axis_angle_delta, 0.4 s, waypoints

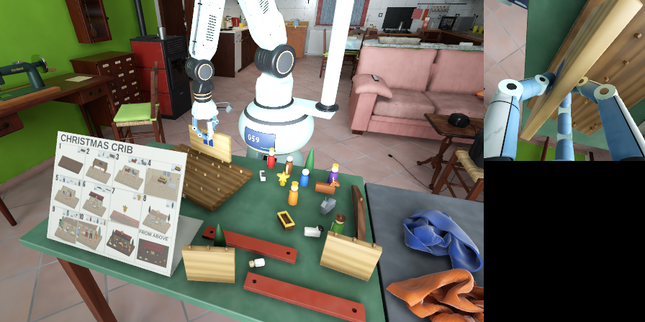R 254 -132 130, -8 -2 -100, 100 -1 -8, 10, tips 0 -21 147, 5 6 145, -9 6 144. Base. Camera 899 433 559, -71 -45 -54, -54 84 0

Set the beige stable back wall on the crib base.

position: 0.0 0.0 -0.7; gripper: 0.0; thumb: 0.0 1.4 -0.6; index: -0.2 -1.2 -0.4; middle: -0.1 -0.8 -0.2
base: 0.0 0.0 0.0
